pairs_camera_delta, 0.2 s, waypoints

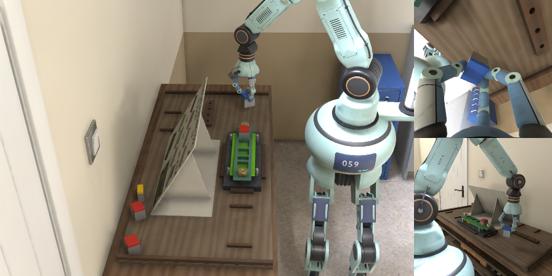R 151 -172 2116, 3 83 56, -33 -53 78, 22, tips 0 -40 146, 6 6 143, -5 6 143. Base. Camera 1165, -3 -83 -56

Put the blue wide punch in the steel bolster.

position x=-7 y=+6 z=-52 rotation rx=-0.3 ry=-9.1 rz=-6.2 grip=-15 thumb thumb_x=+0 thumb_y=+29 thumb_z=-10 index index_x=-15 index_y=-20 index_z=-16 middle middle_x=+15 middle_y=-20 middle_z=-16 | base forward=+0 left=+0 turn_left=+0.0
